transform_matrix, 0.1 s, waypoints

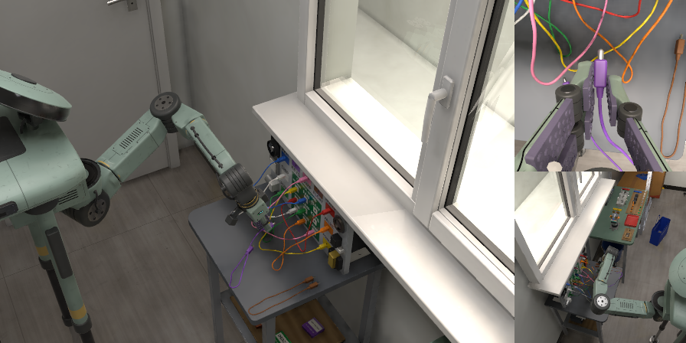R 657 -263 921, 37 2 -93, 5 -100 0, 11. Base. Camera -63 -1390 2361, 39 63 -68, 84 -54 -1
matrix: 0.928 0.054 0.369 0.657 0.051 -0.999 0.017 -0.263 0.370 0.003 -0.929 0.921; gripper: 0.011
base: 0.000 0.000 0.000

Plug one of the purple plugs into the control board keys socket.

matrix: 0.926 0.027 0.377 0.707 0.027 -1.000 0.006 -0.263 0.377 0.004 -0.926 0.925; gripper: 0.000
